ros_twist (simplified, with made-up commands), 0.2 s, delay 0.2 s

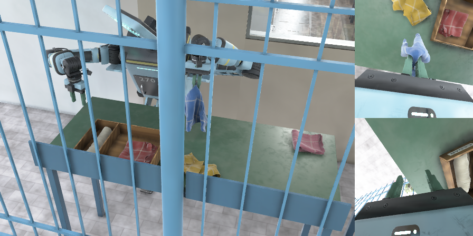R 454 -301 140, 1 1 -100, 25 97 1, 58. L 405 298 286, 25 0 -97, 0 -100 0, 9. Base. Camera 1873 616 1170, -79 -22 -58, -27 96 0

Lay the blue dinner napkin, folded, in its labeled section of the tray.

right_twist: {linear: {x: 0.000, y: 0.000, z: 0.000}, angular: {x: 0.00, y: 0.00, z: 0.00}}
right_gripper: {position: 0.058}
left_twist: {linear: {x: -0.002, y: 0.107, z: -0.094}, angular: {x: -0.14, y: 0.11, z: 0.00}}
left_gripper: {position: 0.005}
cmd_vel: {linear: {x: 0.000, y: 0.000}, angular: {z: 0.00}}
